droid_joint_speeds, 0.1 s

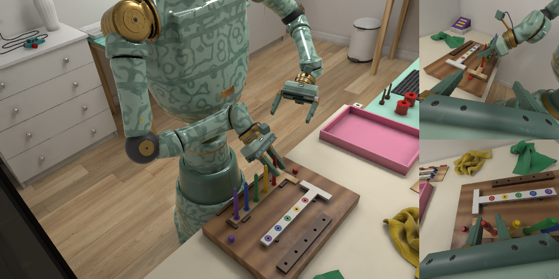R joints 26 25 -77 111 11 -91 -78, 388 -51 882, 72 10 -69, 13 -99 -1, 27. L joints 0 57 -39 116 120 -35 107, 302 129 946, 22 -89 -39, -97 -24 0, 110. Torso joints 435. Base. Camera 798 -661 1588, -59 51 -62, 70 71 -9

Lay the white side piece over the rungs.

[-0.01, 0.01, 0.05, 0.13, 0.09, -0.13, -0.03, 0.76, -0.01, 0.00, 0.00, 0.01, 0.00, 0.01, -0.01, 0.00, 0.000, 0.000, 0.000, 0.00]
